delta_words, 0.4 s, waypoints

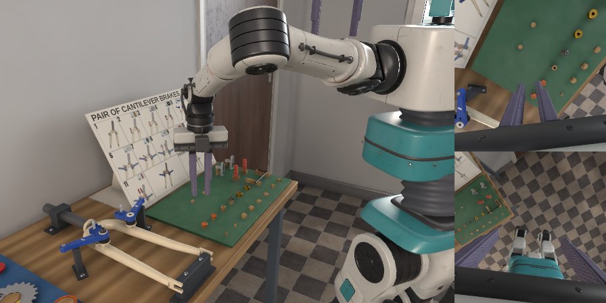R 325 43 1094, 0 100 0, 94 0 34, 128. L -64 421 787, -1 100 0, 98 1 20, 22. Base. Camera 513, 0 37 93, 100 -1 0

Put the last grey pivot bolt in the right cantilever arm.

R right 0 L right 69 down 28 away 62 ccw 32
